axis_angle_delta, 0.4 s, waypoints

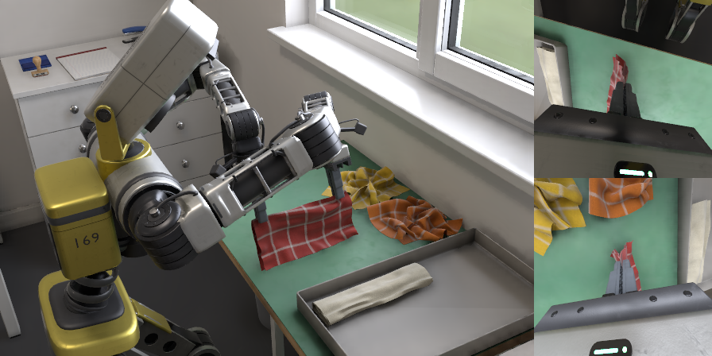R 503 -18 105, 10 -25 -96, -2 -97 25, 2. L 307 -16 105, 3 -25 -97, 1 97 -25, 2. Base. Camera -151 -1078 875, 35 79 -50, 90 -44 -5

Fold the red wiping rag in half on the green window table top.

right position: -0.2 -1.5 2.6; rotation: 0.70 -0.70 0.11 11.1; gripper: 0.0
left position: -0.1 -1.6 2.5; rotation: 0.95 -0.31 0.06 8.5; gripper: 0.0
base: 0.0 0.0 0.0
